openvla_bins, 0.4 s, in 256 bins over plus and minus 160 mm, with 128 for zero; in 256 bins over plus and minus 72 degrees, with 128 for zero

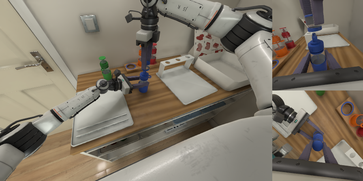R 52 -139 486, 1 66 75, 49 -66 57, 40. L 51 -63 581, 85 -17 51, 48 66 -58, 57. Base. Head -20 49. Camera 1340, 0 -66 -75

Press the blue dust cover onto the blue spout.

127 129 130 128 128 128 67 128 128 128 128 128 128 94 128 128 128 128 128
